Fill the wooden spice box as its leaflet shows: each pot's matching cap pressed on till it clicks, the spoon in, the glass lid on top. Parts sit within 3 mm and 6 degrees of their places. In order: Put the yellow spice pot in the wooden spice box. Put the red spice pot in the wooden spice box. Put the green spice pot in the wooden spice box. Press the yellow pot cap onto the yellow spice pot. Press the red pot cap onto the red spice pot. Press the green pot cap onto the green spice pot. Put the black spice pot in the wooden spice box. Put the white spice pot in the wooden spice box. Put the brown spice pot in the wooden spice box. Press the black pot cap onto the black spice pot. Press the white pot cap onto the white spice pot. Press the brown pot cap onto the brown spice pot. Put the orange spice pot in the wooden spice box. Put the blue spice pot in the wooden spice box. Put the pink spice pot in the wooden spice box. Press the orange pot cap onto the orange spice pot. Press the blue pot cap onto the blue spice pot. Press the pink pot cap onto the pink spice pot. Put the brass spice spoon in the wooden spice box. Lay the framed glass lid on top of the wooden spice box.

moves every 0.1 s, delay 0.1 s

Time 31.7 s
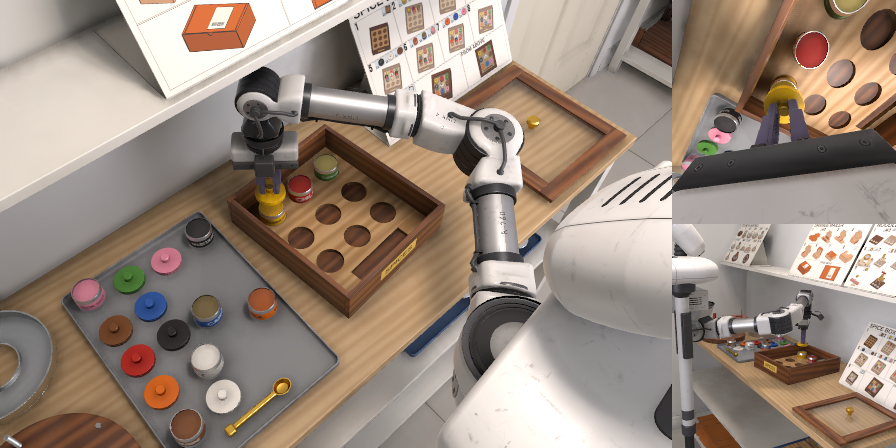C555 R470716420500600500600500504015e558670406

R498521500
R499524499
R499519499
R500514500
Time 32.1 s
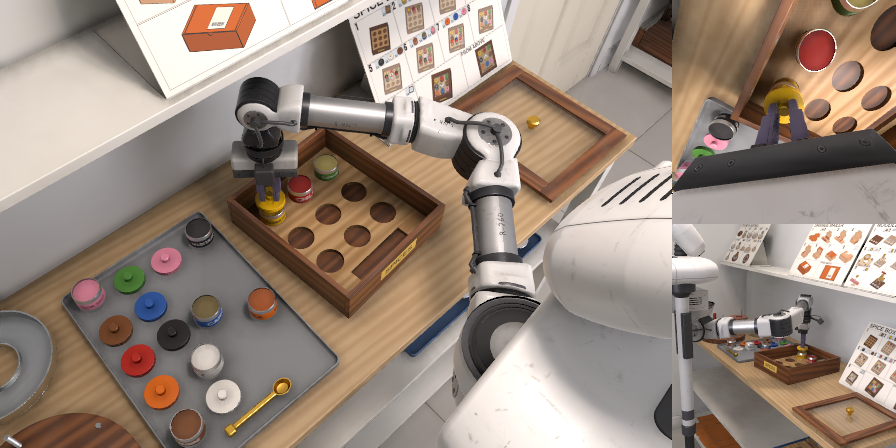C555 R470723420500600500600500504015e558674407

R500511500
R500510500
R500509500
R500510501
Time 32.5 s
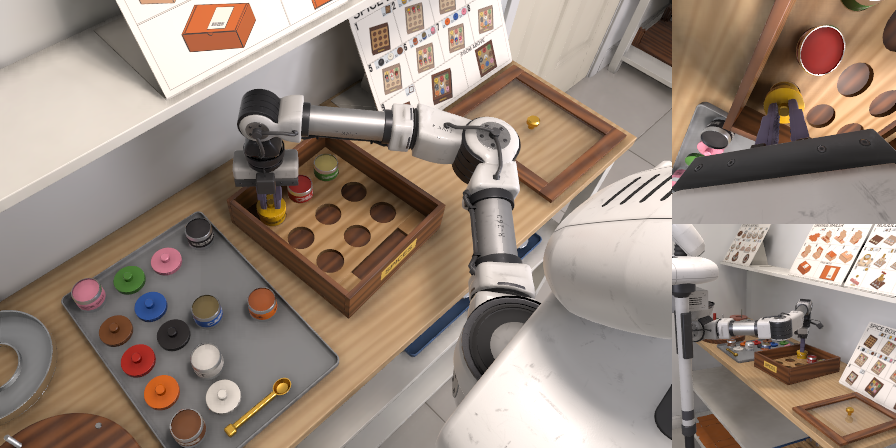C555 R470727420500600500600500504015e558675407

R500512501
hold
hold
R500506500
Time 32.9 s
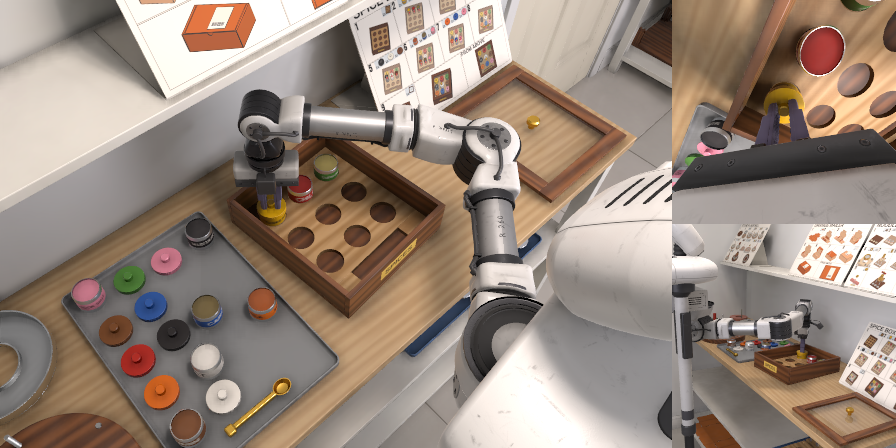C555 R470727420500600500600500504015e558675407

R500501500
R500497500
R500494500
R500494500
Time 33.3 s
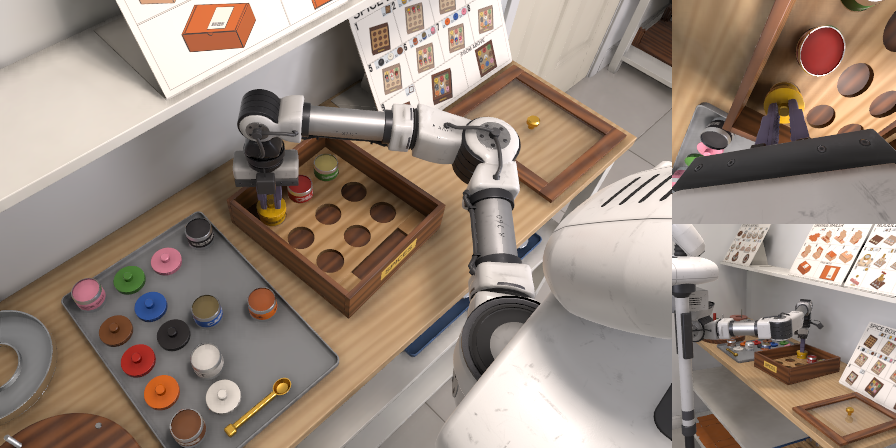C555 R470727420500600500600500504015e558675407

hold
hold
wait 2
R500503500
R500506500500500500512
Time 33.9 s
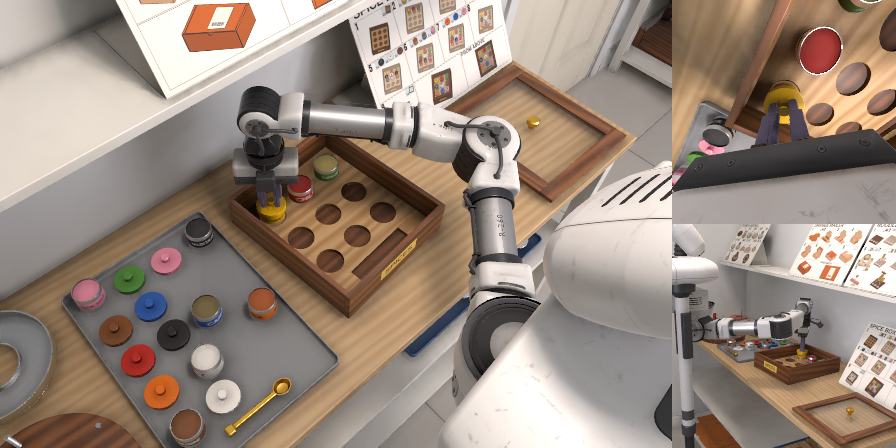C555 R470726420500600500600500504015e558674407

R500505500
R500502500
hold
hold
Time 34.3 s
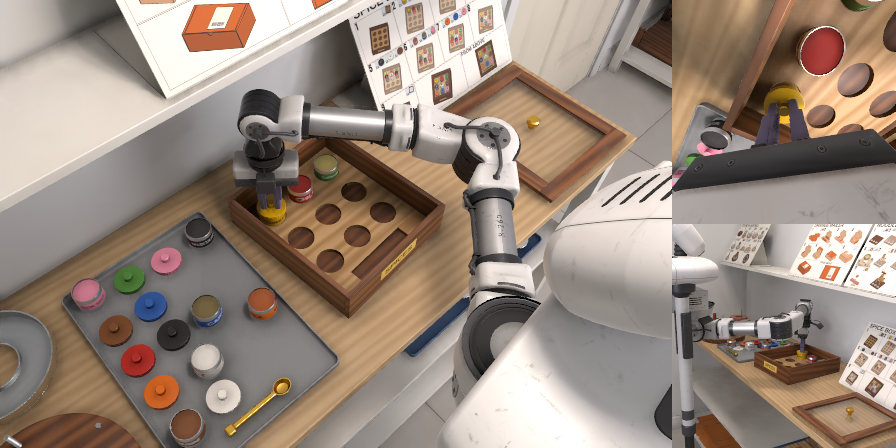C555 R469727420500600500600500504020e558675407

hold
hold
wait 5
R500489500
R498477497500500500505
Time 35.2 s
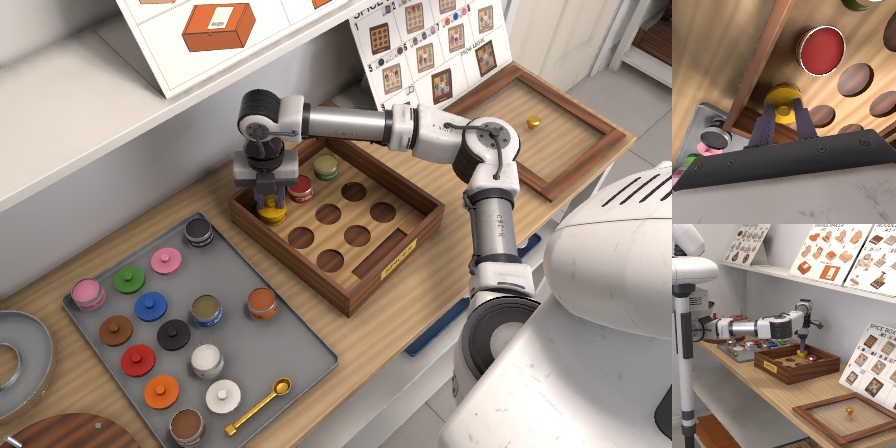C555 R470726420500600500600500504027e558674407

R489470485
R479471470
R472481460
R469491456
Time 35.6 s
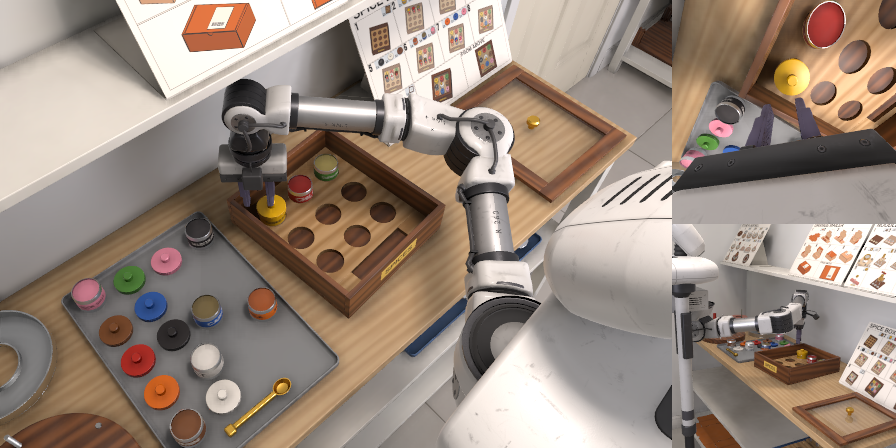C555 R462715409500600500600500504032e551668406

R468500453
R467504453
R467507454
R467508454
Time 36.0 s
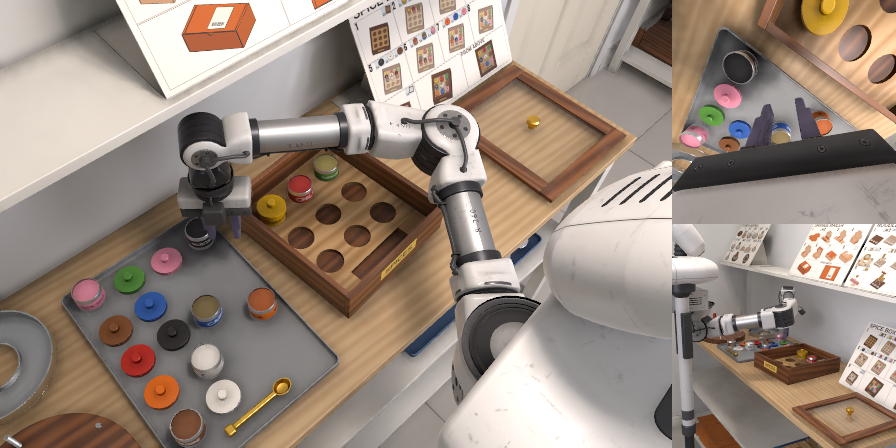C555 R448716390500600500600500504032e537667405

R467510454499500500500
R468511454
R468511454
R468511454
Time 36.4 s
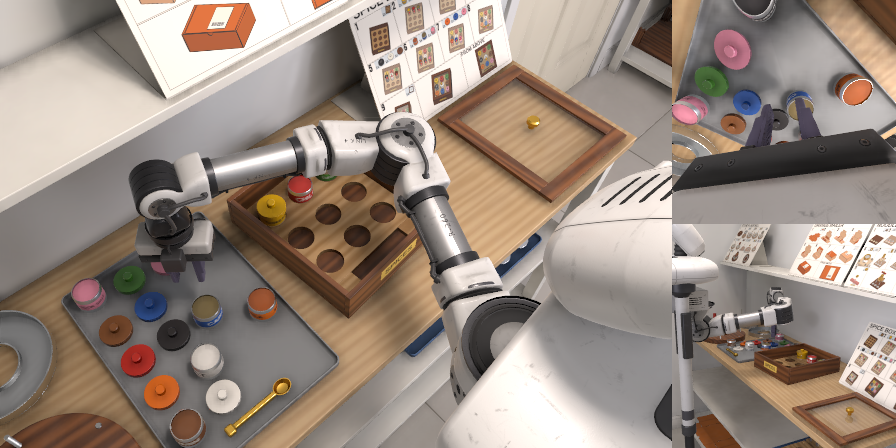C555 R435720371500600500600500504032e520668400

R467511455e458508482
R468511455
R473509461
R478506469
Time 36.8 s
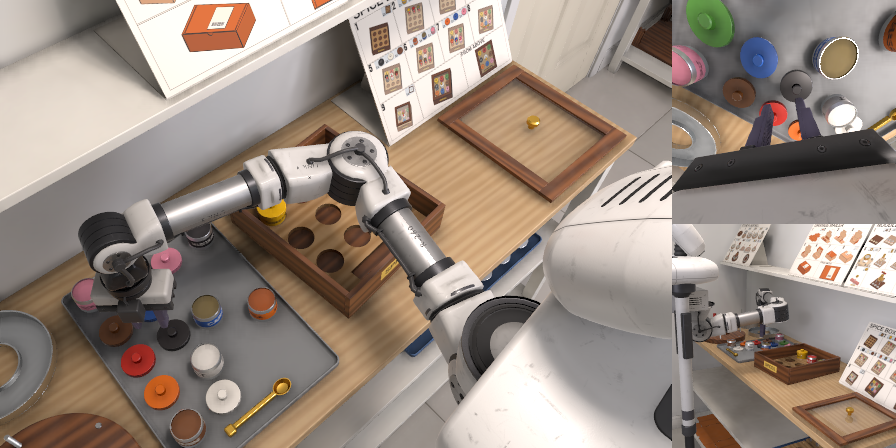C555 R422725353500600500600500504032e503670392

R485503479
R490501486
R495500493
hold
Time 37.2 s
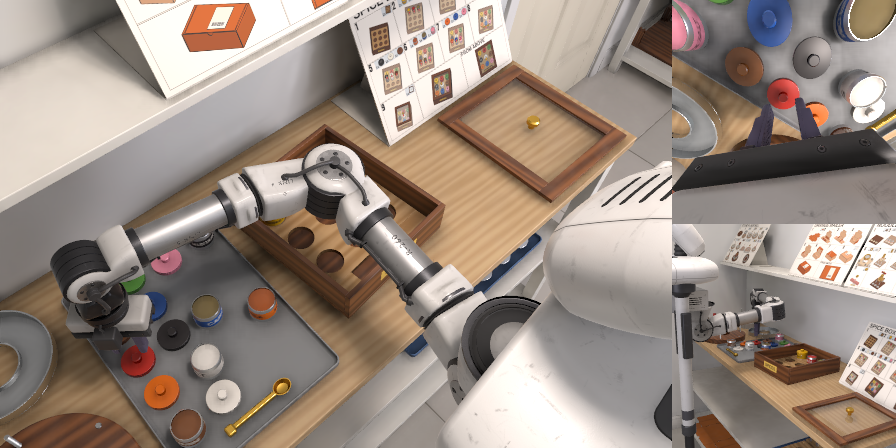C555 R417725346500600500600500504032e497670388

hold
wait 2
R500507500
R500514501
R500520501
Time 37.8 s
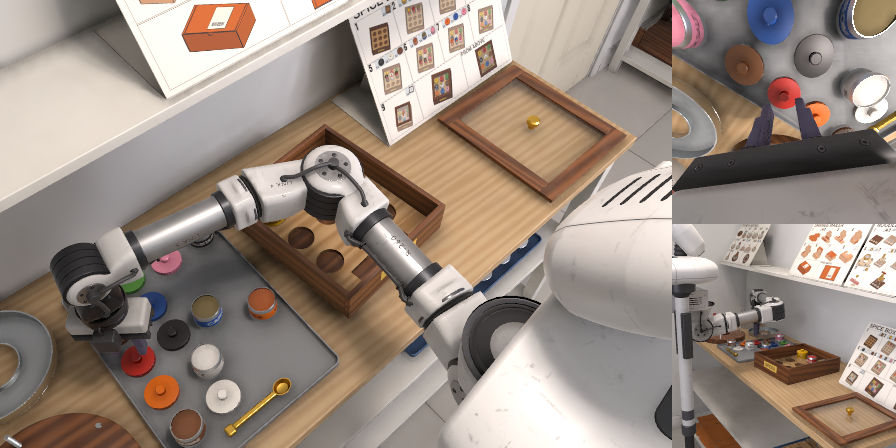C555 R417728346500600500600500504032e497672388

R500521501
R500518500
R500513500500500500469
R500508500
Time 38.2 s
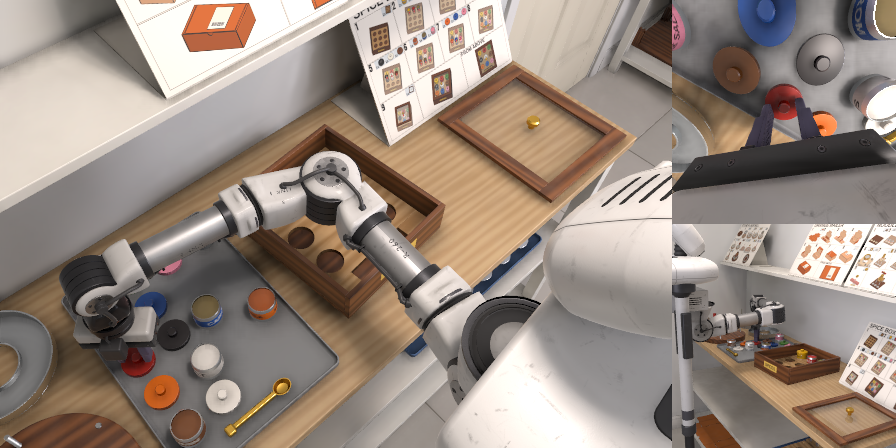C555 R417735346500600500600500504032e497675388

R500504500
hold
hold
hold
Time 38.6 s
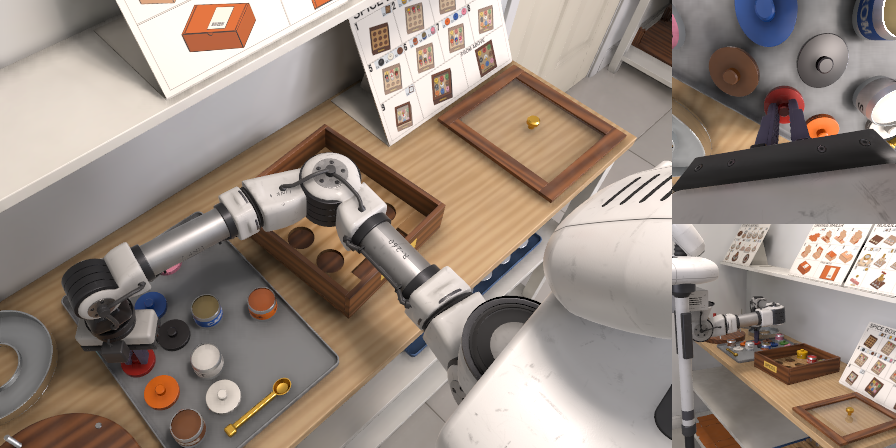C555 R417736346500600500600500504015e497676388

R500489500
R501476502
R508467511
R517465522
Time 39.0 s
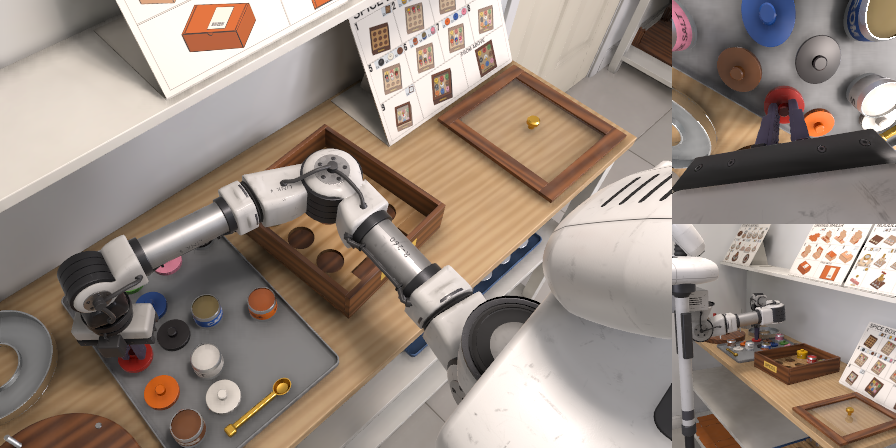C555 R418728348500600500600500504015e499672389

R525472534
R530481540
R532489543
R533491544
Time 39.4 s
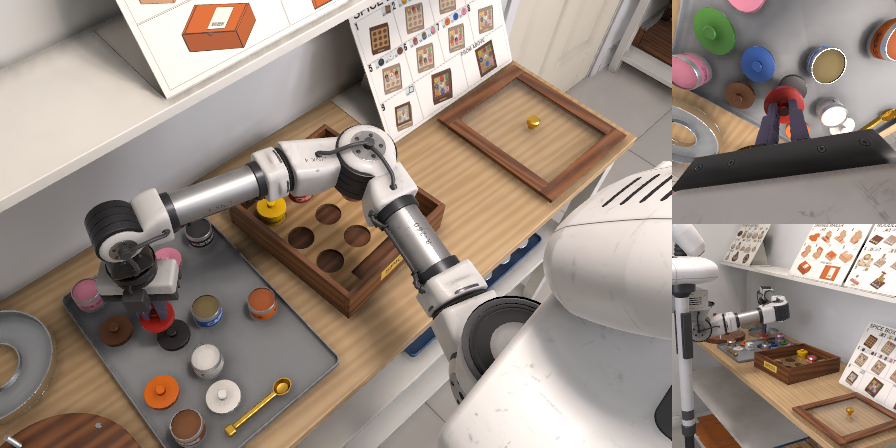C555 R430719363499600500600501504015e513667397

R533494544
R533495544
R533496544
R533497545
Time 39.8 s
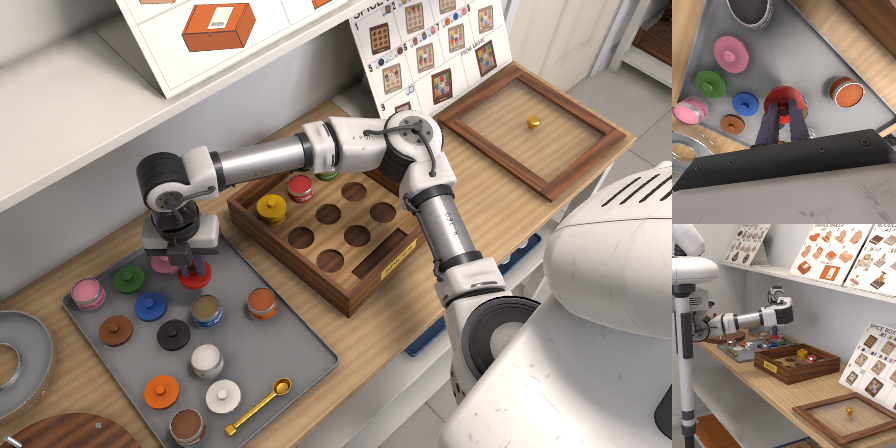C555 R444717382500600499600500504015e531667404

R533497545
R533498545
R533498544
R533499544
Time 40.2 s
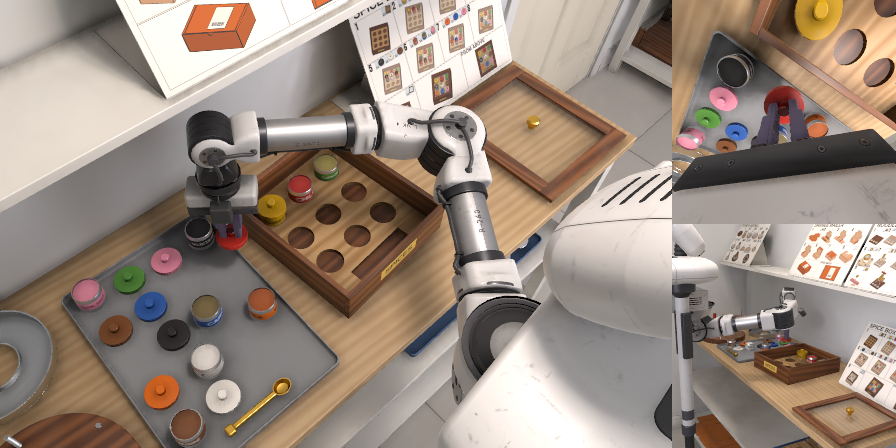C555 R458716400500600499600500504015e547668406

R533499545501500500500
R533500545
R533500544
R532500543
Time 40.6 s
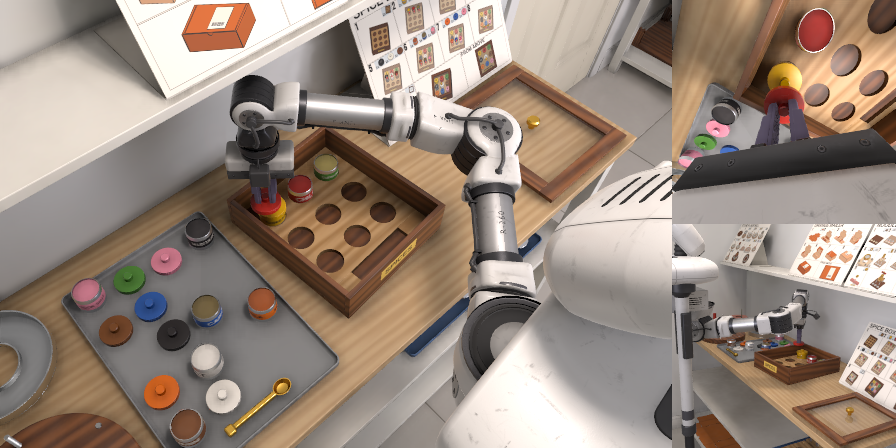C555 R472716419500600500600500504015e560669406

R528500538
R523501530
R516501521
R510500513
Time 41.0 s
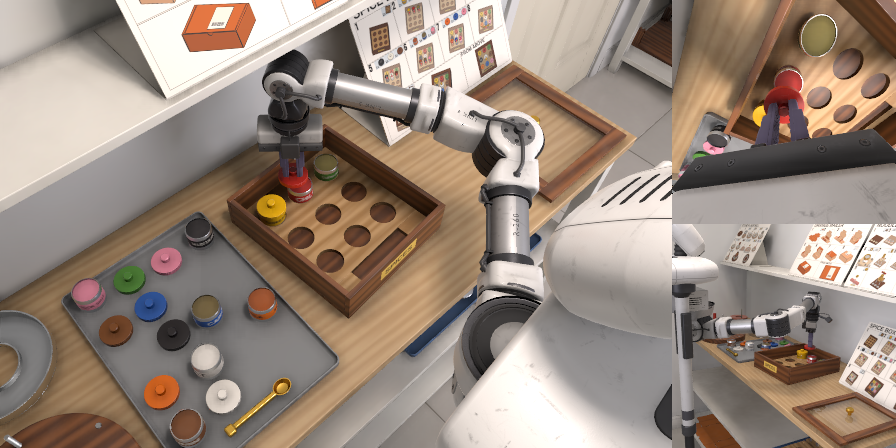C555 R482716432500600500600500504015e567670405

R504499506
R501500502
R500500501
hold
hold
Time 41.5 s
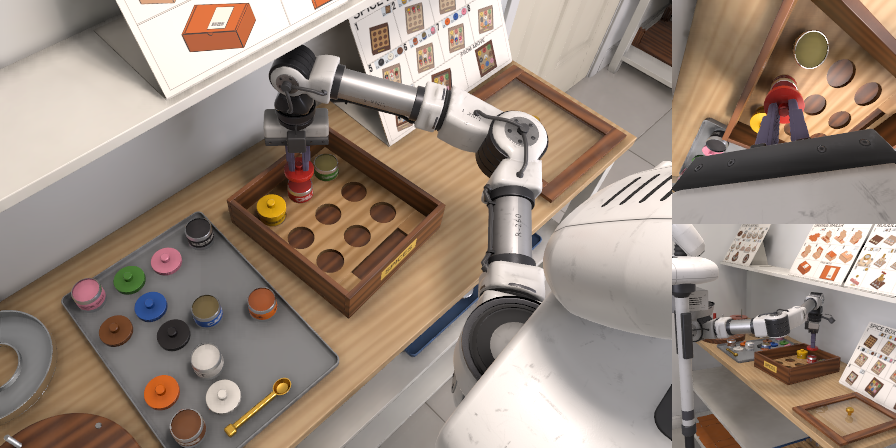C555 R483716434500600500600500504015e567670405

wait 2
R500511500
R500521500
R500524500
R500519500
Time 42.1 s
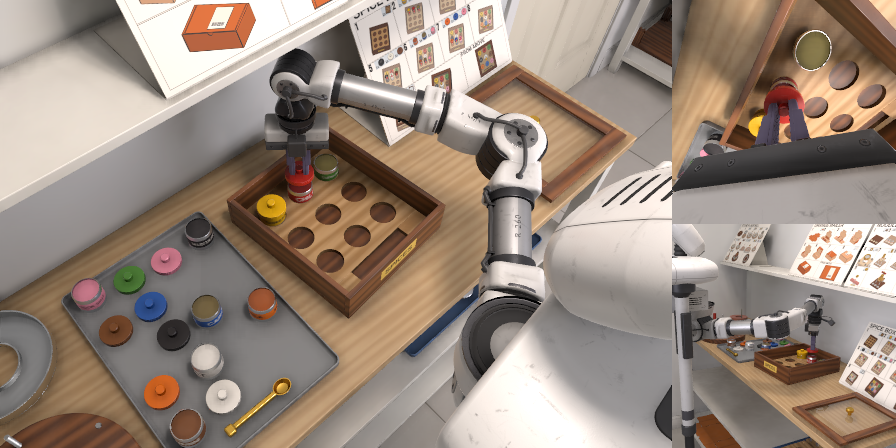C555 R483721434500600500600500504015e568673406

R500514500
R500510500
R500509500
R500509500
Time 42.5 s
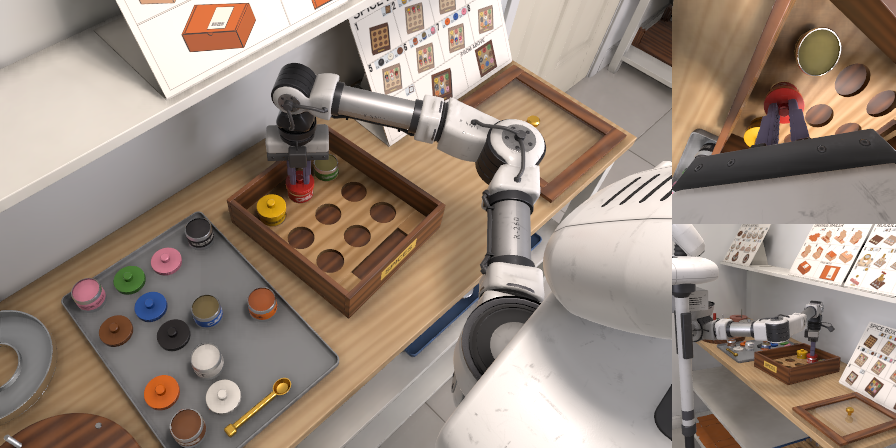C555 R483727434500600500600500504015e568675406

R500510500
R500512500
hold
hold
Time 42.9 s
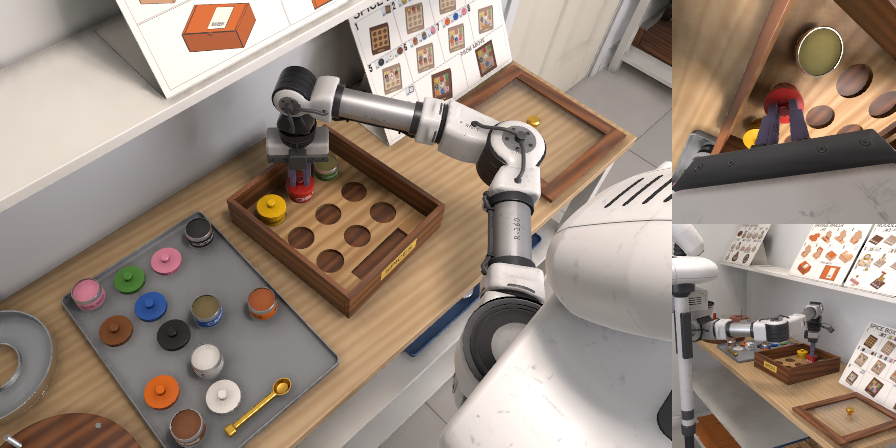C555 R483727434500600500600500504015e568676406

R500506501
R500501500
R500497500
R500494500
R500494500
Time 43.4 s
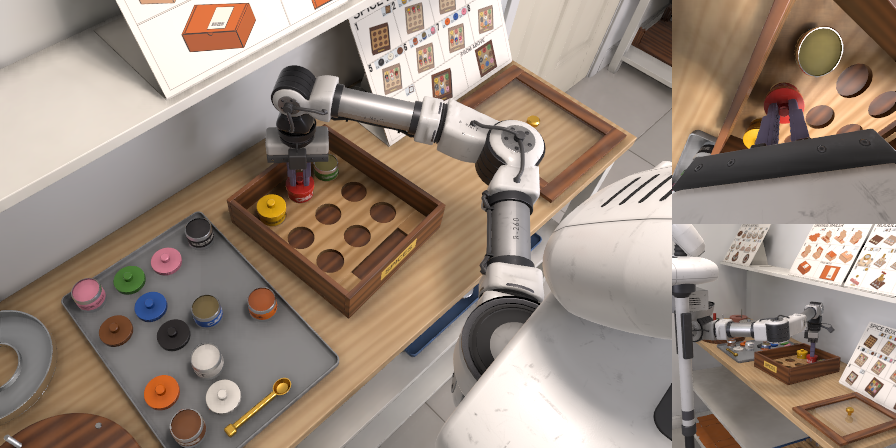C555 R483727434500600500600500504015e568675406

hold
hold
hold
R500499500
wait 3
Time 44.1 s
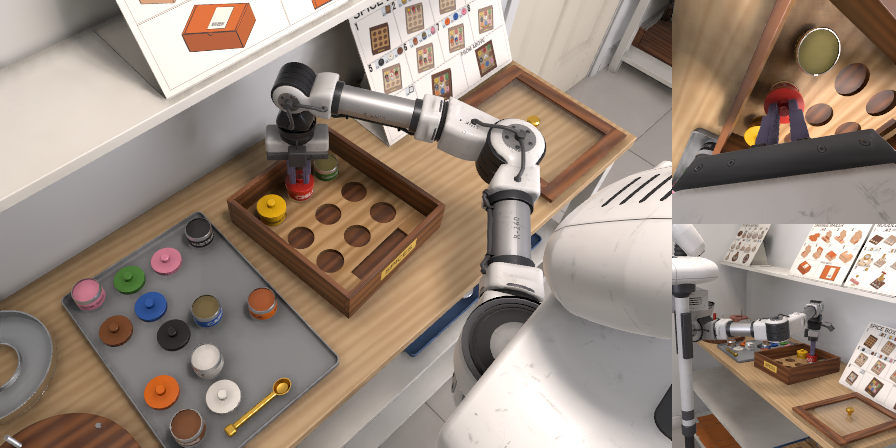C555 R483725434500600500600500504015e568675406

R500503500
R500506500500500500513
R500506500
hold
hold
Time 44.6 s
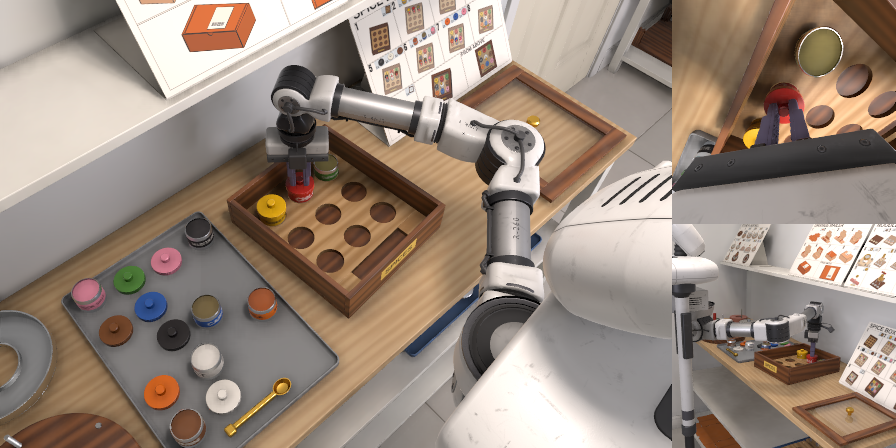C555 R483727434500600500600500504027e568675406

hold
hold
R498490499
R493480495500500500504
R478479486e482493502
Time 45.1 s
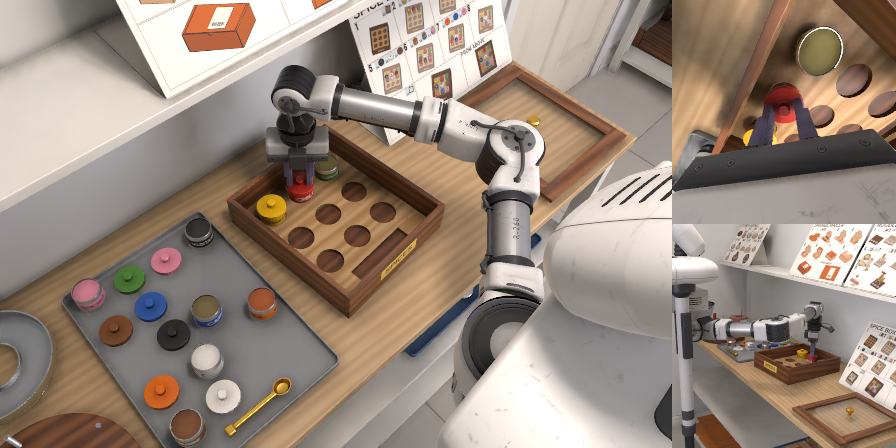C555 R482724433500600500600500504028e567673406

R464485477
R454491471
R453493470
R454496470
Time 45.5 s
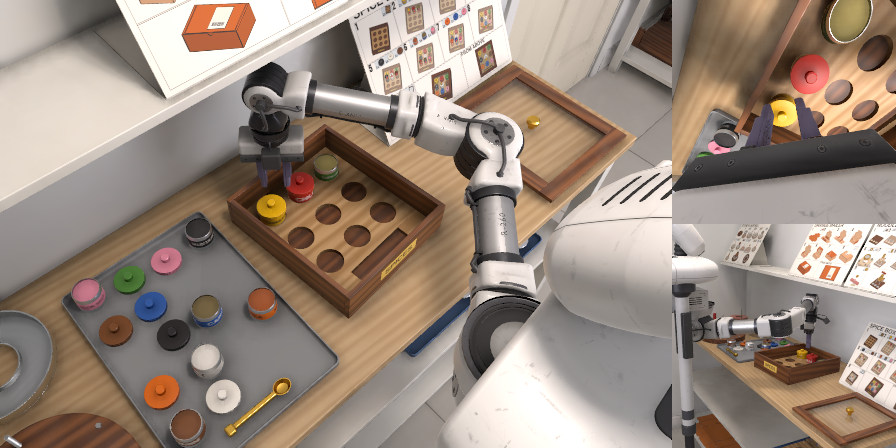C555 R467719424500600500600500504032e552671407

R454499471
R453500471
R453501470
R453502470
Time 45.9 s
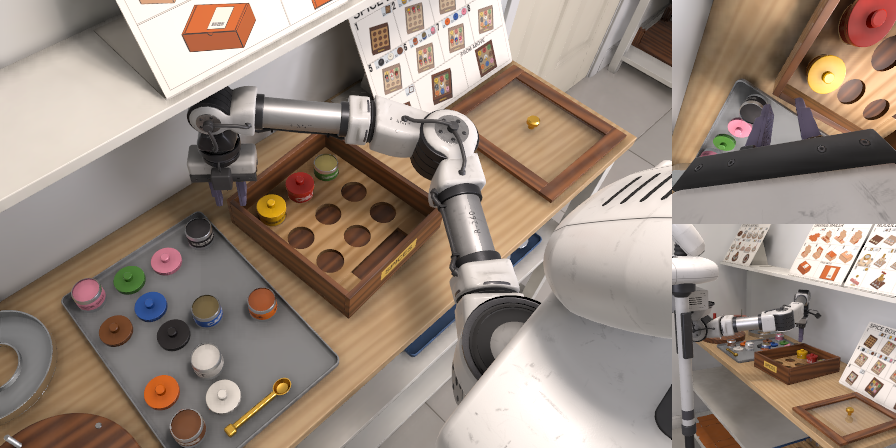C555 R447718412501600500600499504032e534670405

R453503470
R454504471
R454505471
R454508471
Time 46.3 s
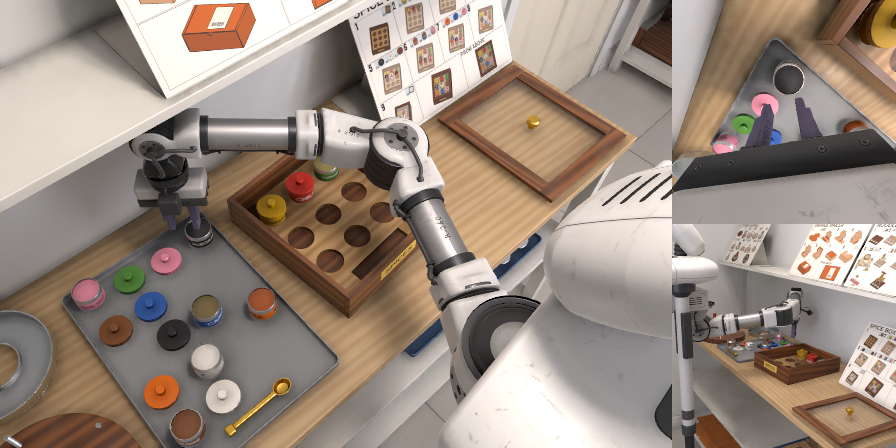C555 R428719399501600500600499504032e515670399

R455510471499500501500
R462511475
R470510481
R479508487
